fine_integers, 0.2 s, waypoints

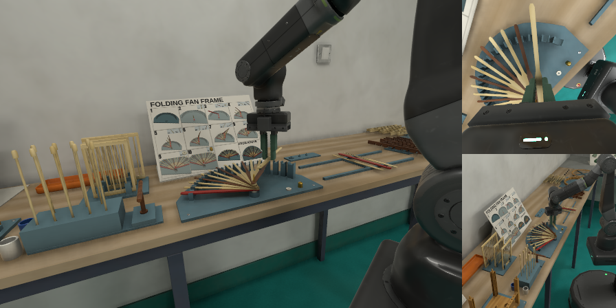R 449 -61 91, 0 -2 -100, -95 -30 1, 13. Base. Camera 97 425 266, 70 -67 -27, -70 -71 -6
44866,-6145,9133,25235,-18491,134,1318,0,0,0

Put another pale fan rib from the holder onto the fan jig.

45594,-4667,8292,24878,-19077,48,917,3,2,1
